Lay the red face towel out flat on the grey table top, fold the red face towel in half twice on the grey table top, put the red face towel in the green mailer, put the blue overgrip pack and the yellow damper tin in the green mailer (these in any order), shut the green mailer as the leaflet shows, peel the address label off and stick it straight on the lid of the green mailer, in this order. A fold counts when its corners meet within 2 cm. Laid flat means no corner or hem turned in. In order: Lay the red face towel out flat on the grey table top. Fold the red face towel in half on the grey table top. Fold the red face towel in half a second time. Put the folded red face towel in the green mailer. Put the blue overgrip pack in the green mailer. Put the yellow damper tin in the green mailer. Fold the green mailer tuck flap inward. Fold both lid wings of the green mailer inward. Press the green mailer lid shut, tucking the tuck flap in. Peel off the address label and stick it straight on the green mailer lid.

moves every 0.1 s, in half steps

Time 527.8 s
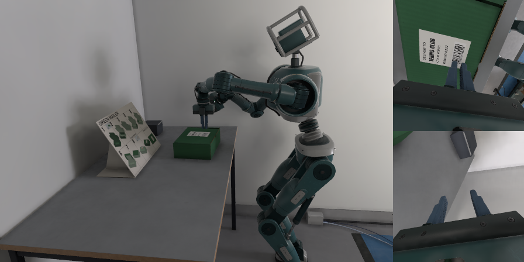C517 R505611705431554548456416532050e590619724 L504618638500600500597500476012e526548568

L474446414500500500538e511464423
L470452397
L467456390
L467456390
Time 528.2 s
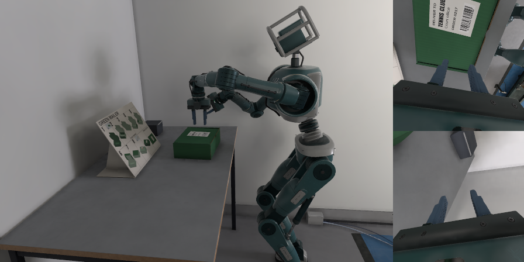C517 R505611705431555548456416532050e590619724 L497607617500600500597500476048e529542550

L467456390e526488420
L470460399e528486432
L482476436
hold
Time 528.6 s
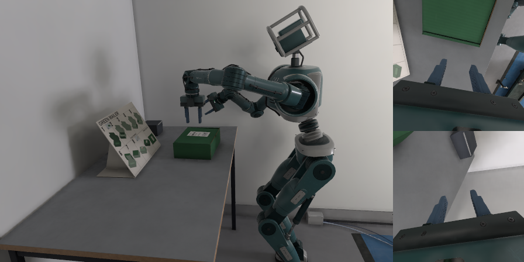C517 R505611705431554548456416532050e590619724 L491599598500600500597501476050e534540535

L500500500
L500500502
hold
hold
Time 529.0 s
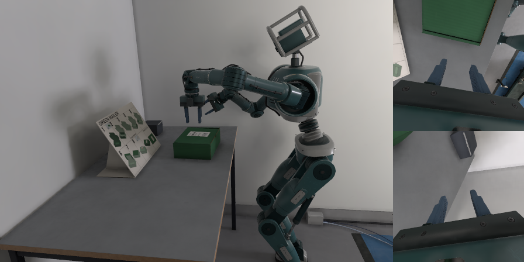C517 R505611705431555548456416532050e590619724 L491598597500600500597500476050e534540535

hold
hold
hold
hold
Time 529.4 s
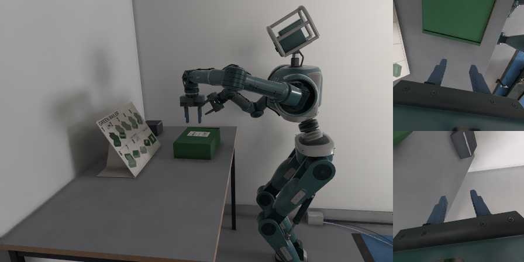C517 R505611705431555548456416532050e590619724 L491599597500600500597500476050e534540536

hold
hold
hold
hold
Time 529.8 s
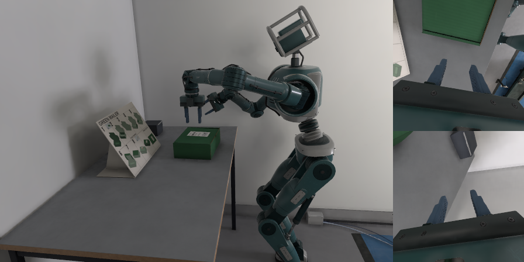C517 R505611705431555548456416532050e590619724 L491599597500600500597500476050e534540536

done
